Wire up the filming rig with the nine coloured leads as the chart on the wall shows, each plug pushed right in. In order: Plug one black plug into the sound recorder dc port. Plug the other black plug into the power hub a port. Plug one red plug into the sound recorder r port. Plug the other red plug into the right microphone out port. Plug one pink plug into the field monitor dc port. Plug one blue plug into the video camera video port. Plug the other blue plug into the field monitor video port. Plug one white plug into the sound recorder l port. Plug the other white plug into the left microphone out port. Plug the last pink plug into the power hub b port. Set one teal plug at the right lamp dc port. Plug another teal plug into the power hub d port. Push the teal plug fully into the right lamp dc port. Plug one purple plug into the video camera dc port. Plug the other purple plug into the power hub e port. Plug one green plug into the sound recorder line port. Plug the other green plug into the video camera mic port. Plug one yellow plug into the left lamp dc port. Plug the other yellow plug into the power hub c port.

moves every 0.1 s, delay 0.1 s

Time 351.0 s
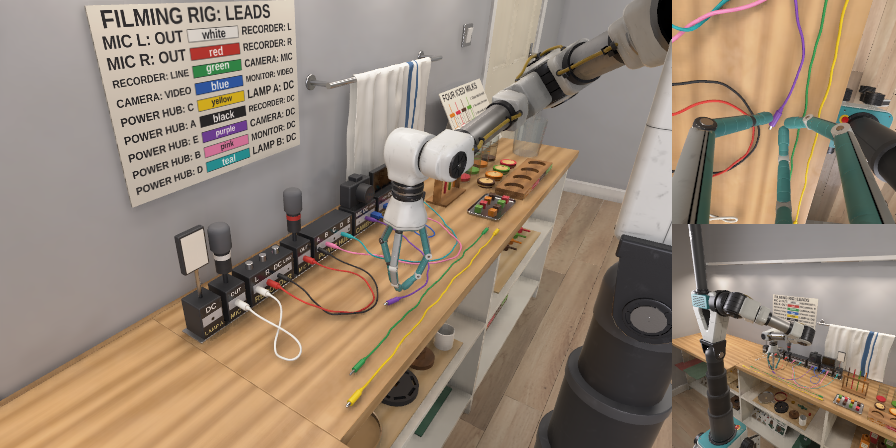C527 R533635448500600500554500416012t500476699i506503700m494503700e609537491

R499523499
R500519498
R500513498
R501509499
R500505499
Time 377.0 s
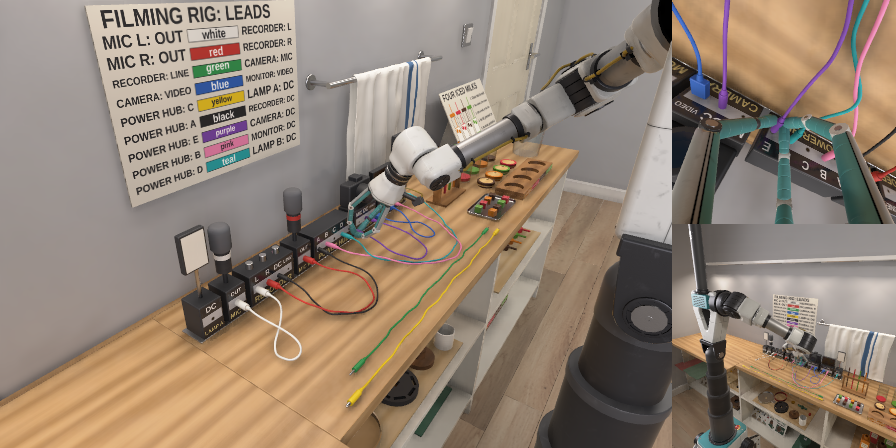C527 R512635509459586530441500419004t500484698i505502700m497502700e627540488

hold
Rt500523492i467482482m531481482
R497498500t500529488i460478475m539477475
R496498501t500530488i459478475m539477474
R494498502i459478474m539477474
R493498503
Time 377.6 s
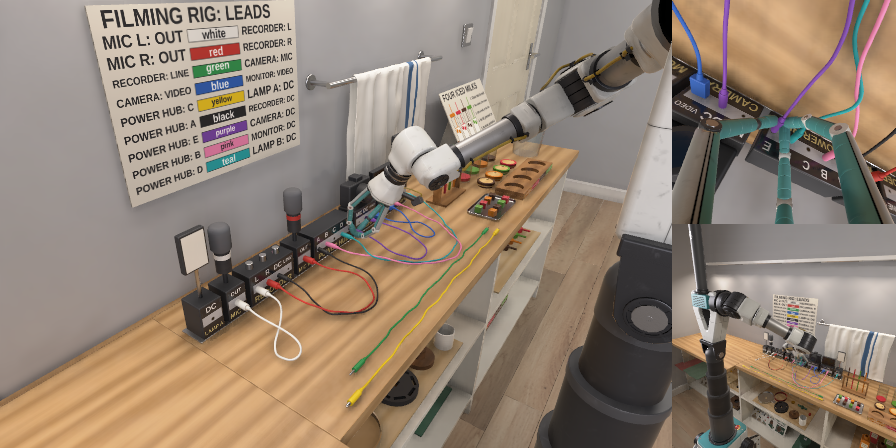C527 R511635509459586530441500419003t500485698i505501699m499502699e626541488

R493498503t500529488
R493497503
R492497503
hold
hold
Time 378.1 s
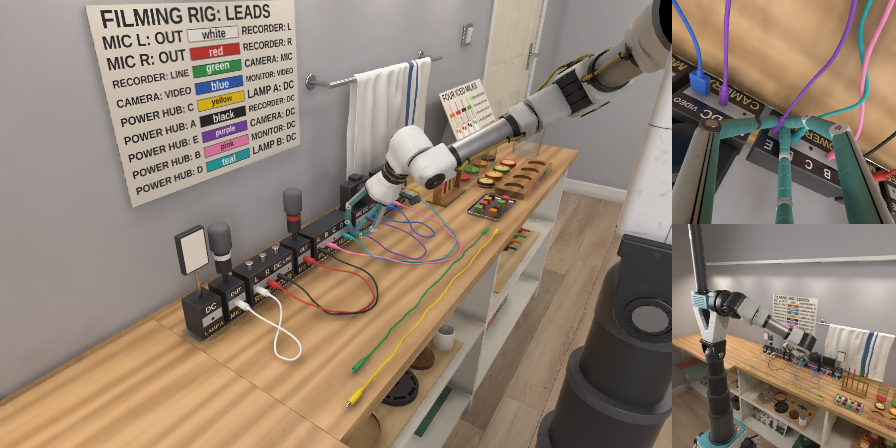C527 R510636510459586530441500419003t500485697i506501700m499502699e625541488

hold
R496497500t500523492i465481480m531480480
R497497500t500519494i470484484m527483484
R499498500t500516495i473486487m523485487
R500498499t500514496i476488489m520487489
R501498499t500512497i478489490m519488490
R501499499t500511497i479490490m517489491
Rt500510497i480490491m516489491
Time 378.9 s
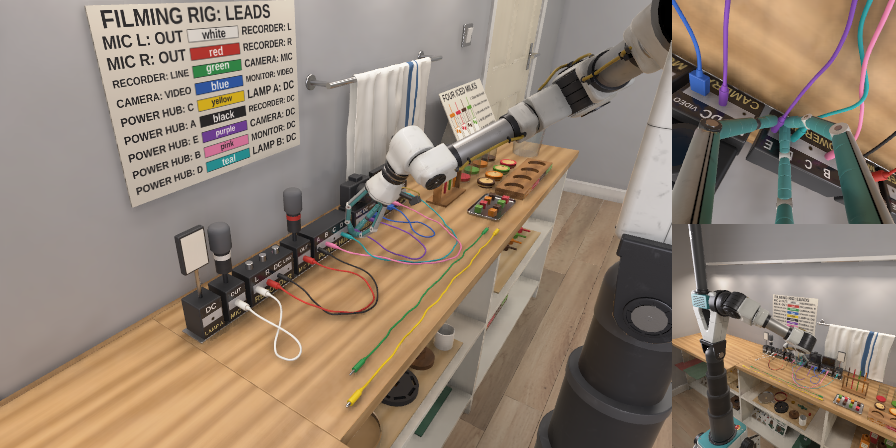C527 R510635510459586530441500419004t500484698i506502700m498502700e625541488

Ri481491491
Rt500510497i482491492m516490492
Rt500509497m515490492
hold
Rt500495500i500501500m496501500
hold
Rt500495500i500501499
Rt500497500i499500499
